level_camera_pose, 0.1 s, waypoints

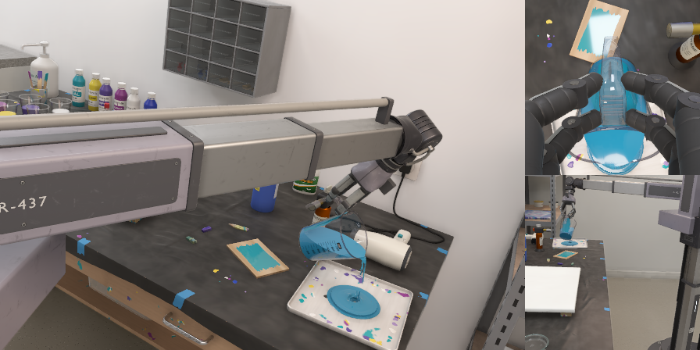R 254 463 1002, -42 86 31, 60 0 80, 13, tips 18 -14 145, 18 15 146, -18 18 146, -18 -17 146. Camera 691, 6 39 92, 99 -16 0
R563616500458586531560500580013t500500500i500500500m500500500r500500500

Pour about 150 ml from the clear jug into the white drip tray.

R564615501459586531560500580000t500525487i500460476m500458472r500542472
